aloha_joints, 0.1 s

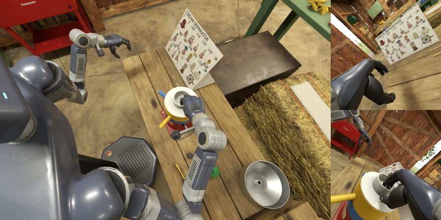R joints 56 55 -62 108 89 -70 -26, 459 -90 263, 14 38 -92, 40 82 40, 14, tips 15 32 124, 24 61 125, 6 62 125, -10 40 63, -21 39 57. L joints 85 31 -43 119 49 -88 -14, 422 398 218, 26 0 -96, -96 0 -26, 60, tips 15 -9 124, 23 -84 126, 7 -84 125, -10 -40 66, -21 -39 59. Torso joints 536. Base. Camera 229 -263 864, 23 32 -92, 80 -60 -1
[1.483, 0.544, -0.748, 2.079, 0.850, -1.538, -0.242, 0.63, 0.015, -0.009, 0.124, 0.023, -0.084, 0.126, 0.007, -0.084, 0.125, -0.010, -0.040, 0.066, -0.021, -0.039, 0.059, 0.975, 0.953, -1.078, 1.883, 1.551, -1.214, -0.460, 0.15, 0.015, 0.032, 0.124, 0.024, 0.061, 0.125, 0.006, 0.062, 0.125, -0.010, 0.040, 0.063, -0.021, 0.039, 0.057, 0.536, 0.000, 0.000, 0.000]

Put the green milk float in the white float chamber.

[1.482, 0.548, -0.746, 2.080, 0.852, -1.540, -0.239, 0.63, 0.015, -0.009, 0.124, 0.023, -0.085, 0.126, 0.006, -0.084, 0.125, -0.010, -0.040, 0.066, -0.021, -0.039, 0.059, 0.973, 1.024, -1.046, 1.882, 1.600, -1.231, -0.423, 0.25, 0.015, 0.023, 0.124, 0.024, 0.069, 0.125, 0.006, 0.070, 0.125, -0.010, 0.040, 0.065, -0.021, 0.040, 0.058, 0.535, 0.000, 0.000, 0.000]
